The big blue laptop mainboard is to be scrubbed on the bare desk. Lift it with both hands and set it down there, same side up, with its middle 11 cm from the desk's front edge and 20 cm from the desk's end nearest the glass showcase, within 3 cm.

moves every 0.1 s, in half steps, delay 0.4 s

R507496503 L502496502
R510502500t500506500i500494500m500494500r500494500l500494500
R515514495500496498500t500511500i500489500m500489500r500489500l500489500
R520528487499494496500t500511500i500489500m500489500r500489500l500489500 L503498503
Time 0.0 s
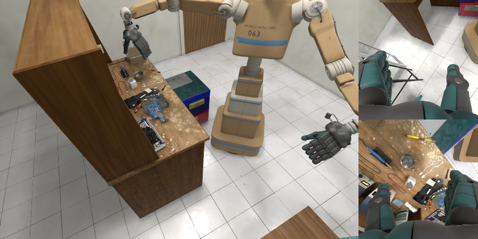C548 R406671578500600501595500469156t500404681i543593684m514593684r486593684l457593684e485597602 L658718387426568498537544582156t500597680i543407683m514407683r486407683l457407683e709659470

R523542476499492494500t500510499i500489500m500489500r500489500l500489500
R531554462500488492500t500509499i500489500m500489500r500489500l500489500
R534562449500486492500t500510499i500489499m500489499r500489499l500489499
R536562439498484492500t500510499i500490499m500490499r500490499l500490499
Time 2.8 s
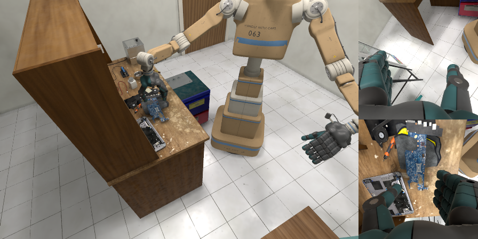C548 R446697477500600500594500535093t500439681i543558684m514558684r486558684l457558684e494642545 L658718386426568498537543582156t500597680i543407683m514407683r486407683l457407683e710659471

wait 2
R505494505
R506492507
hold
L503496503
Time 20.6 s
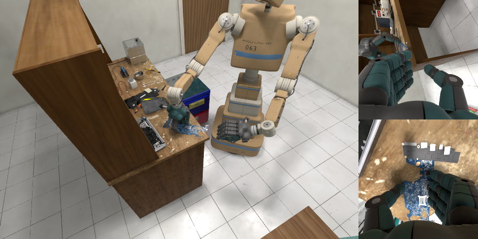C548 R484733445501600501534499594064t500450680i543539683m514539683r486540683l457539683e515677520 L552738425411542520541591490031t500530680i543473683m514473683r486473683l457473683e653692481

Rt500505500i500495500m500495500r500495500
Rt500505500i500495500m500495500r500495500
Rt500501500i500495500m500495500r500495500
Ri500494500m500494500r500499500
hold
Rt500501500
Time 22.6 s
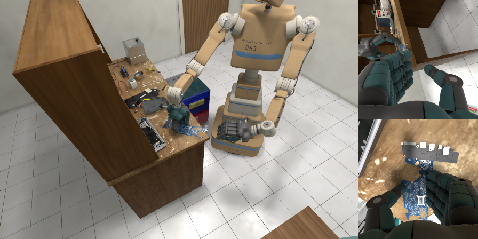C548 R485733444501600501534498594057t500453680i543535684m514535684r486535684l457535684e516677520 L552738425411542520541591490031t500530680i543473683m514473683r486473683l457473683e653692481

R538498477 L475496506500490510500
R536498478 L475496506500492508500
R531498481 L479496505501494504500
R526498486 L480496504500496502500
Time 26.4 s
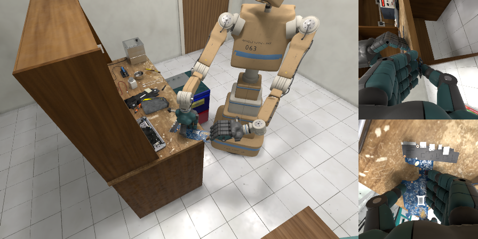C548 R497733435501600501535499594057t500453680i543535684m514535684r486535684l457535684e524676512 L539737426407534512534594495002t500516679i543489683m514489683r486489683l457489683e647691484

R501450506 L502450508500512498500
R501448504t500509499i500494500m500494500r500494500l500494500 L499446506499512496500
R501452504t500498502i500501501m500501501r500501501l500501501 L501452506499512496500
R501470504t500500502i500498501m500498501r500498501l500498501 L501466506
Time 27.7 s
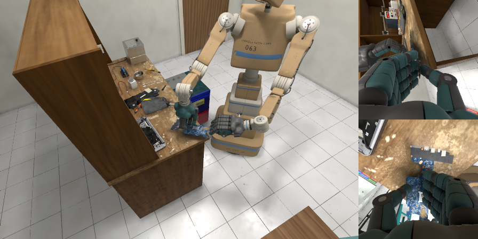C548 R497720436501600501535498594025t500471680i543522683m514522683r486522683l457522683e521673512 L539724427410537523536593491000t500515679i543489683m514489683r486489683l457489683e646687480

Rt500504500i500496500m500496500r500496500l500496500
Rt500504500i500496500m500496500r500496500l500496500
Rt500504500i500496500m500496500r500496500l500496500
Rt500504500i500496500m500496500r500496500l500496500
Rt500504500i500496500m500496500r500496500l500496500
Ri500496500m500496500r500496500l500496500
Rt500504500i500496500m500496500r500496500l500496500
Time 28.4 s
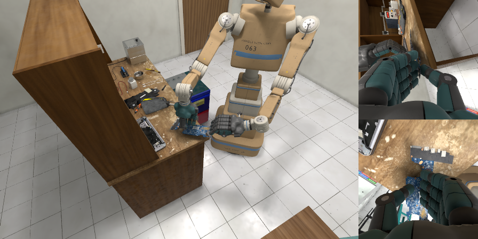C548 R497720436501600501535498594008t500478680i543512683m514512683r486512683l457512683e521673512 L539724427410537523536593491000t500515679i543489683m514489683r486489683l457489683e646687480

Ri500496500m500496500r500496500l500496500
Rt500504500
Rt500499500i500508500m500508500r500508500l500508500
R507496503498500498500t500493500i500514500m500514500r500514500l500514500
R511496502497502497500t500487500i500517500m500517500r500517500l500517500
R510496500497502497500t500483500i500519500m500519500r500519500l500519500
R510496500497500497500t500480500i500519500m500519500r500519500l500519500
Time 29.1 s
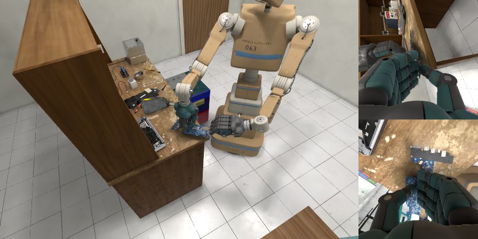C548 R497720436501600501535498594001t500482680i543509683m514509683r486509683l457509683e521673512 L539724427410537523536593491000t500515679i543489683m514489683r486489683l457489683e646687480

R511496502497500497500t500479500i500518500m500518500r500518500l500518500
R511496502497502497500t500479500i500519500m500519500r500519500l500519500
R510496500497502497500t500479500i500519500m500519500r500519500l500519500
R510496500497502497500t500478500i500520500m500520500r500520500l500520500
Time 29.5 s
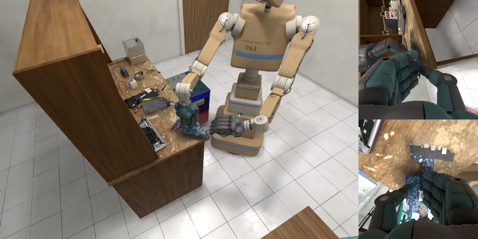C548 R498721435503600499535499594037t500468680i543531683m514531683r486531683l457531683e521674513 L539724427410537523536593491000t500515679i543489683m514489683r486489683l457489683e646687480

R510496500497500497500t500481500i500517500m500517500r500517500l500517500
R511496502497500497500
R511496502495502495500
R511496502
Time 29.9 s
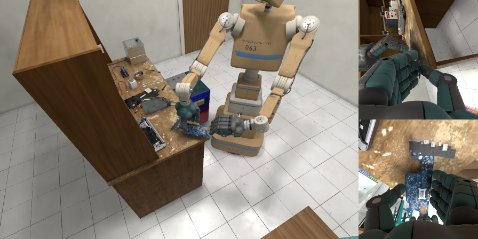C548 R500721435506600497537500593087t500443680i543556684m514556684r486556684l457556684e520675514 L539724427410537523536593491000t500515679i543489683m514489683r486489683l457489683e646687480

R511498502497502497500
R512496499497500497500
R510496500497500497500 Lt500494498m500503499r500503499
R508496500497502497500
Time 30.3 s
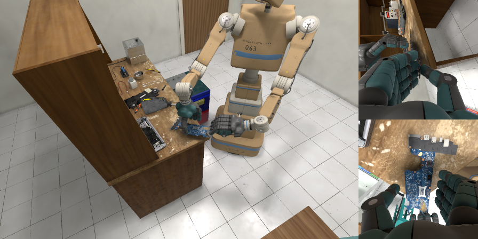C548 R502721435509599494537502593104t500434680i543564684m514564684r486564684l457564684e520676515 L539724427410537523536593491000t500515679i543489683m514489683r486489683l457489683e646687480

R510496500497502497500
R510496500497500497500
R511496502497500495500
R511498502497502495500
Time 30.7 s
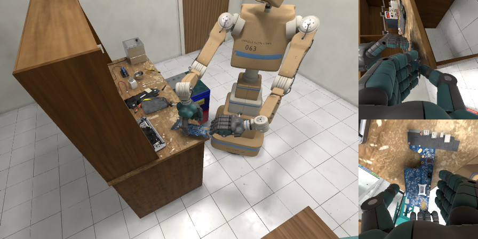C548 R504721434512599492539502592105t500433680i543564684m514564684r486564684l457564684e520677516 L539724427410537523536593491000t500515679i543489683m514489683r486489683l457489683e646687480

R508502500
R506508501
R506512501
R504512501
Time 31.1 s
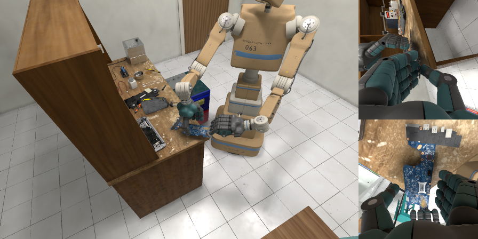C548 R505721434515598490539503592105t500433680i543564684m514564684r486564684l457564684e519677517 L539724427410537523536593491000t500515679i543489683m514489683r486489683l457489683e646687480

R504512501
R504510501
R506510501
R506510501
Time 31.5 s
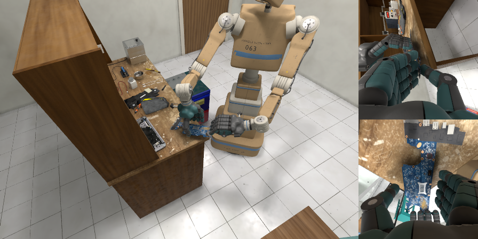C548 R506724433515598490539503592105t500433680i543564684m514564684r486564684l457564684e520678517 L539724427410537523536593491000t500515679i543489683m514489683r486489683l457489683e646687480

R504512501
R504510501
R504504501
hold
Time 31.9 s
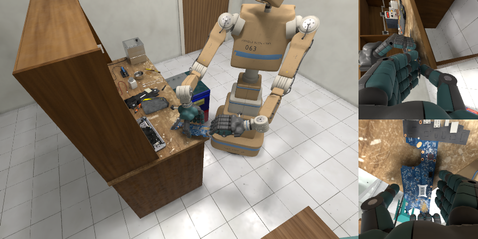C548 R507728433515598490539503592105t500433680i543564684m514564684r486564684l457564684e521679518 L539724427410537523536593491000t500515679i543489683m514489683r486489683l457489683e646687480

hold
hold
hold
R502494502
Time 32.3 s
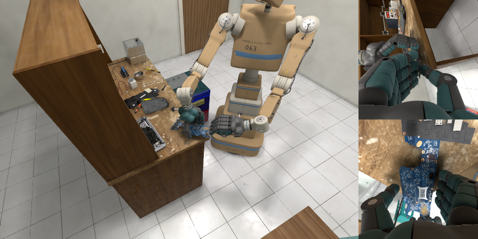C548 R507729433515598490539503592105t500433680i543564684m514564684r486564684l457564684e522680518 L539724427410537523536593491000t500515679i543489683m514489683r486489683l457489683e646687480

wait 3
R502498502t500505500i500495500m500495500r500495500l500495500
hold
R502498502t500505500i500495500m500495500r500495500l500495500
Rt500505500i500495500m500495500r500495500l500495500
Rt500505500i500495500m500495500r500495500l500495500
Rt500505500i500495500m500495500r500495500l500495500
Rt500505500i500495500m500495500r500495500l500495500
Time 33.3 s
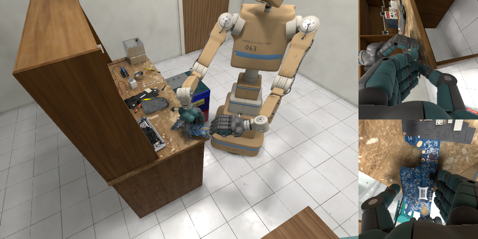C548 R507730433515598490539503592097t500437680i543559684m514559684r486559684l457559684e522680518 L539724427410537523536593491000t500515679i543489683m514489683r486489683l457489683e646687480

Rt500505500i500495500m500495500r500495500l500495500
Rt500501500i500495500m500495500r500495500l500495500
Ri500501500m500499500r500495500l500495500
Rm500501500r500495500l500495500
Ri500502500r500500499l500495500
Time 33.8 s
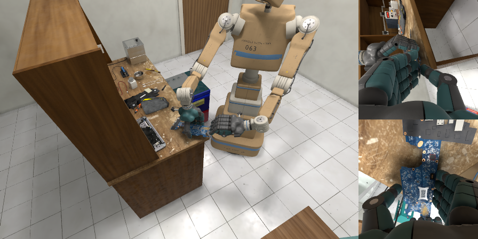C548 R507730433515598490539503592086t500442680i543553684m514553684r486553684l457553684e522680518 L539724427410537523536593491000t500515679i543489683m514489683r486489683l457489683e646687480

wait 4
Lt500495498
Rt500504500i500499500m500499500r500499500l500499500
Rt500508500i500497500m500497500r500497500l500497500
Rt500512500i500495500m500495500r500495500l500495500
hold
Ri500495500m500495500r500495500
hold
hold
hold
R503488503501498504500 L503492505500502500500
R503480503504498507500 L503488505500504498500
R503474503504500507500 L503484505500504498500
R503474503504500507500 L503484505500504500500
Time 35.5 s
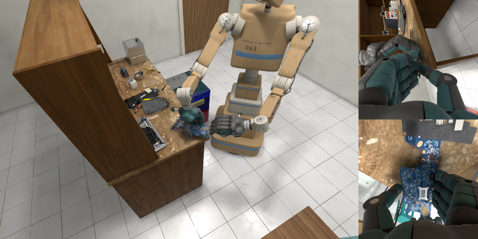C548 R507730433515598490539503592083t500443680i543551684m514551684r486551684l457551684e522680518 L539724427410537523536593491000t500515679i543489683m514489683r486489683l457489683e646687480

R503474503506498509500 L503484505500506500500
R503472503507498511500 L503484505500506500500
R503474503506498509500 L503484505500506498500
R503474503506498509500 L503486505500506498500
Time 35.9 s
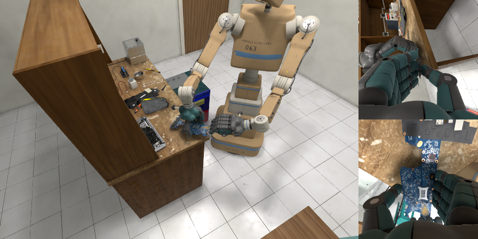C548 R506726433510599493539503592083t500443680i543551684m514551684r486551684l457551684e523679516 L539722427411537525536593490001t500516679i543489683m514489683r486489683l457489683e646686479

R503476503506498507500 L503484505
R503480503506498507500 L505488505500504500500
hold
L505494505
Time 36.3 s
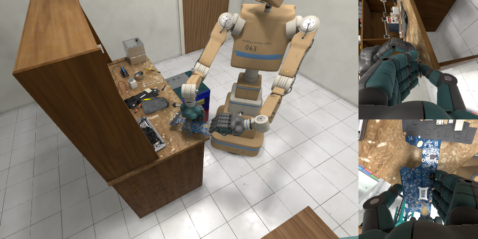C548 R506721434503600497538501592083t500443680i543551684m514551684r486551684l457551684e525678513 L538720427412538528536592488001t500516679i543489683m514489683r486489683l457489683e645684477

hold
hold
R495496513500496500500 L498496517498504502500
R489498525500494498500 L492496528501508504500
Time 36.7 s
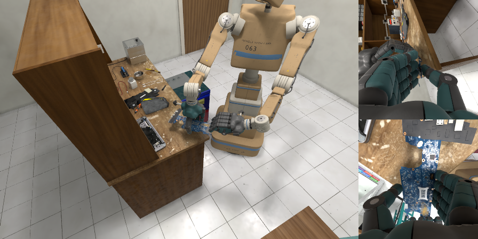C548 R506719434500600499538501593083t500443680i543551684m514551684r486551684l457551684e526677512 L539719428412538530536593488002t500517680i543489683m514489683r486489683l457489683e645683476

R485506532497494495500 L488500538501508506500
R485512532494494491500 L487502536501508506500
R487518525493494489500 L490506531500508502500
R492518518495496487500 L493504524500508500500
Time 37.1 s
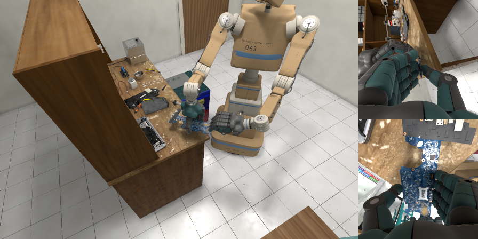C548 R505720436501600499536501593083t500443680i543551684m514551684r486551684l457551684e524678514 L537719430413536532534593488002t500517680i543489683m514489683r486489683l457489683e644683477

R495518515495496489500 L498504519
R496514511496498493500 L499502515498504500500
R498510509497498495500 L501502514
R499508506497498495500 L502502510
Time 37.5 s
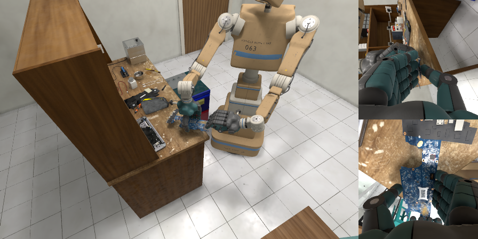C548 R502725441510599494534502594083t500443680i543551684m514551684r486551684l457551684e519681521 L534721437414534537531594487001t500516679i543489683m514489683r486489683l457489683e642682477

R499510506 L502506510
R501510504500498498500 L502504508
R503504503 L504500507
hold
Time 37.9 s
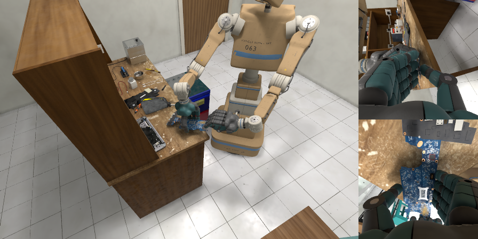C548 R501728443514599491533504594083t500443680i543551684m514551684r486551684l457551684e517682525 L533723438414534538531594486001t500516679i543489683m514489683r486489683l457489683e641681478

hold
hold
L505494505
R502496502500500500500t500505500i500498500m500498500r500498500l500498500 Lt500495499m500504498r500504498
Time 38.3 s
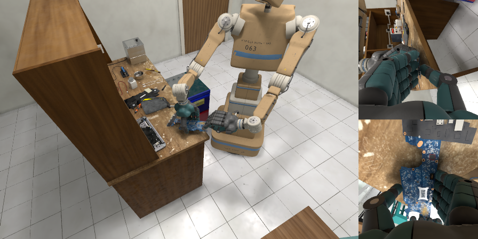C548 R501730443515598491533504594083t500443680i543551684m514551684r486551684l457551684e517683526 L533724439414534538531594486001t500516679i543489683m514489683r486489683l457489683e640681478

Rt500499500i500499500m500499500r500499500l500499500
Ri500501500m500501500r500501500l500501500
Rt500498500i500502500m500502500r500502500l500502500
Rt500498500i500503500m500503500r500503500l500503500
Rt500497500i500503500m500503500r500503500l500503500
Rt500496500i500505500m500504500r500504500l500504500
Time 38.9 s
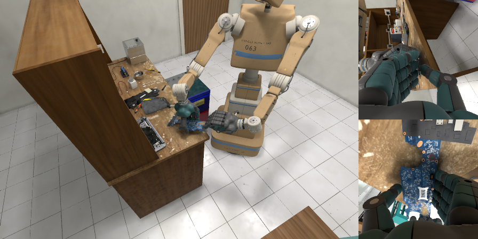C548 R501730443515598491533504594086t500441680i543552684m514552684r486552684l457552684e516683526 L533724438414534538531594486000t500516680i543490683m514490683r486490683l457490683e640681477

Rt500498500i500504500
Ri500504500m500504500r500504500l500504500
Rm500502500r500502500l500502500
hold
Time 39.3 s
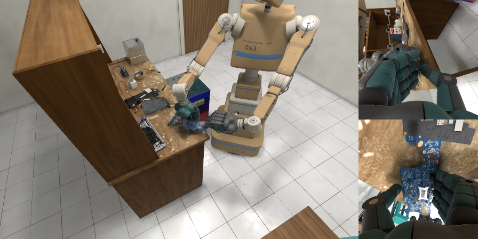C548 R501730443515598491533504594094t500438680i543558684m514558684r486558684l457558684e516682526 L533724438414534538531594486000t500516680i543490683m514490683r486490683l457490683e640681477

Li500503499m500503499r500503499
L505498505
L506508507500496500500
R499496504 L508516506500494500500
R495496505503500503500 L508522506500494500500
R489494507506500507500 L507520505500494500500
R489494505506500507500 L507522505500492500500
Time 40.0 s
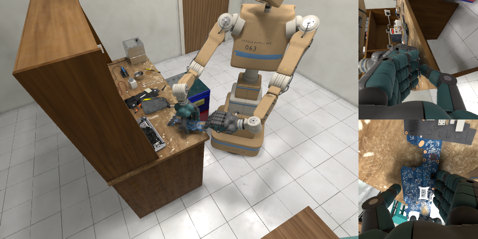C548 R501730443515598491533504594094t500438680i543558684m514558684r486558684l457558684e516682526 L533726438413534537532594487000t500516680i543490683m514490683r486490683l457490683e640681478

R487496507504500507500 L507520505500494500500
R487496507504500507500 L506516507500494500500
R487498507506502507500 L505508505
R489498505506502507500 L505506505
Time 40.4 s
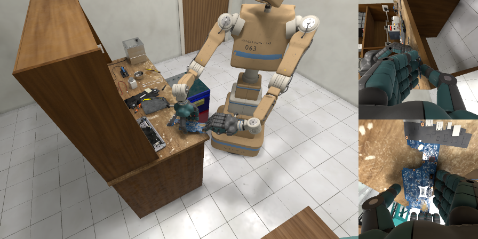C548 R498730444511599494533502594094t500438680i543558684m514558684r486558684l457558684e517682525 L534732438412534533532594488001t500516680i543490683m514490683r486490683l457490683e641684480

R489500505504500507500 L505502503
R487502507504500507500 L505504505
R488504509506502507500
R489502507506502507500
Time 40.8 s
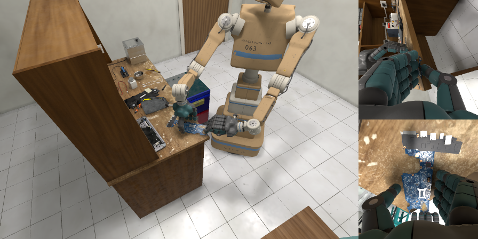C548 R495730445506600498533500594094t500438680i543558684m514558684r486558684l457558684e517681523 L534736438411534531532594489001t500516680i543490683m514490683r486490683l457490683e641684480

R493500504503500505500
L506494507
hold
hold
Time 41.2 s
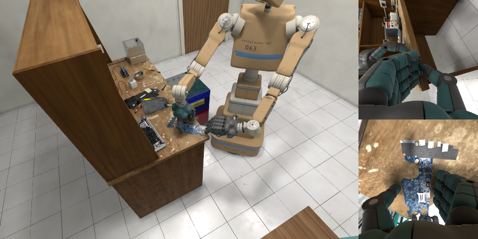C548 R492732446502600502534498594094t500438680i543558684m514558684r486558684l457558684e518680522 L534737438411534531532594489001t500517680i543490683m514490683r486490683l457490683e641683479

hold
R502496500t500505500i500496500m500496500r500496500l500496500 Lt500497499i500501500m500501500r500501500l500501500
R502498498500498500500 Lt500501500i500499500m500501500r500499500l500499500
R501498496500496500500t500505500i500496500m500496500r500496500l500496500 Lm500499500
R501498496500496502500t500505500i500496500m500496500r500496500l500496500 Lt500501500i500498500m500498500r500498500l500498500
R502500498498496502500t500505500i500496500m500496500r500496500l500496500 Lt500502500i500497500m500497500r500497500l500497500
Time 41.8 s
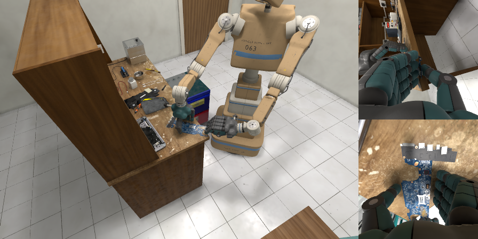C548 R491732446501600502534498594094t500438680i543558684m514558684r486558684l457558684e518680522 L534737438411534531532594489001t500517680i543490683m514490683r486490683l457490683e641683479

R502502500t500505500i500495500m500495500r500495500l500495500 L508492506t500503500i500497500m500497500r500497500l500497500
Rt500505500i500495500m500495500r500495500l500495500 L517492502t500509499i500491500m500491500r500490500l500491500
Rt500505500i500495500m500495500r500495500l500495500 L528492498t500510499i500489500m500489500r500489500l500489500
Rt500505500i500495500m500495500r500495500l500495500 L538492494t500508500
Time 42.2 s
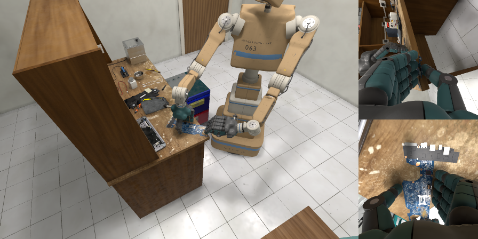C548 R491732444501600502531498595085t500443680i543554684m514554684r486554684l457554684e518680521 L534737438411534531532594489005t500518681i543488683m514488683r486488683l457488683e641683479

Rt500505500i500495500m500495500r500495500l500495500 L539492493i500494500m500494500r500494500l500494500
R503498503t500505500i500495500m500495500r500495500l500495500 L538492496t500502500
Rt500505500i500495500m500495500r500495500l500495500 L538488494
Rt500505500i500494500m500494500r500494500l500494500 L539484493
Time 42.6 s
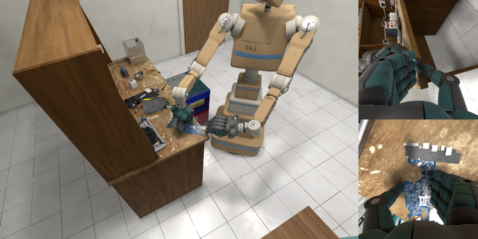C548 R491733444500600501531499595074t500448680i543547684m514547684r486547684l457547684e518680521 L538737437411534531532594489023t500526680i543478683m514478683r486478683l457478683e644686480

Rt500505500i500494500m500494500r500494500l500494500 L543478490
Rt500505500i500494499m500494499r500500499l500494499 L552470486
Rt500505500i500494499m500494499l500494499 L562462482
Rt500505500i500494500m500494500l500494500 L562458482
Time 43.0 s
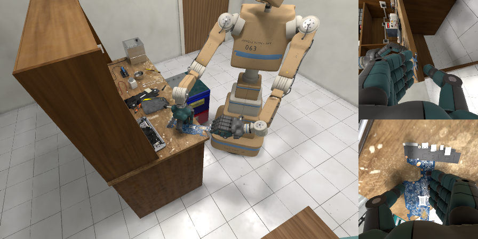C548 R491733444500600501531499595065t500451680i543542684m514542684r486542684l457542684e518680521 L546735434411534531533594489028t500528680i543475683m514475683r486475683l457475683e650690481

Rt500505500i500495500m500495500l500499500 L558460483
Rt500505500i500495500m500495500r500504500 L544468488
Rt500501500i500495500m500495500 L531480493
L516486498
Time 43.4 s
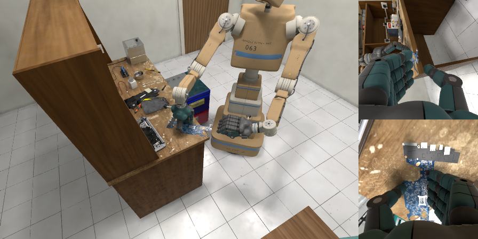C548 R491733444500600501531499595058t500454680i543538683m514538683r486538683l457538683e518680521 L556730431411535530533594489028t500528680i543475683m514475683r486475683l457475683e658694482

hold
hold
Rl500501500
R503500503502500500500 L502496502
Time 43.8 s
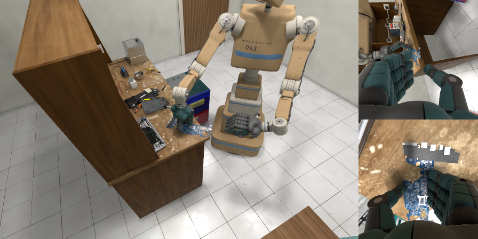C548 R491733444500600501531499595057t500455681i543538684m514538684r486538684l457538684e518680521 L565725428411534530533594489028t500528680i543475683m514475683r486475683l457475683e663695482

Rm500495500
L502498500
L502498500
Ri500499500m500499500
Rt500504499i500498499m500498499r500498499l500498499
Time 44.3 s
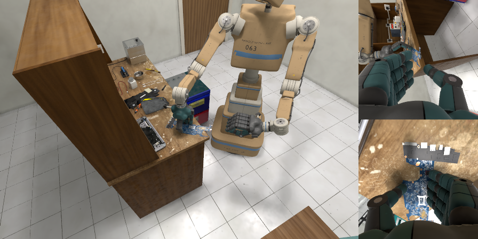C548 R491733444500600502531498595057t500455681i543538684m514538684r486538684l457538684e518680521 L565724428411534531532594489028t500528680i543475683m514475683r486475683l457475683e663695481

Rt500508498i500496499m500496499r500496499l500496499
Rt500511498i500495499m500495499r500495499l500495499
R499498504500502500500t500514498i500494499m500494499r500494499l500494499
R494498508500504500500
R486498511500508500500t500515497
R479498515500512500500
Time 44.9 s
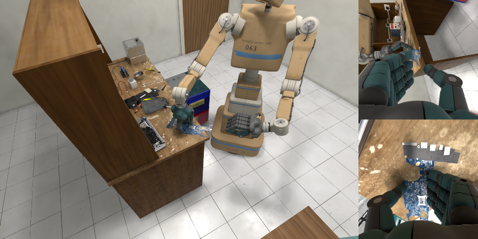C548 R491733444500600502531498595057t500455680i543538683m514538683r486538683l457538683e518680521 L565725427411534531532594489028t500528680i543475683m514475683r486475683l457475683e662695481

R475498516500514500500
R473498516500514500500
R473498516500514500500
R473498518500514500500
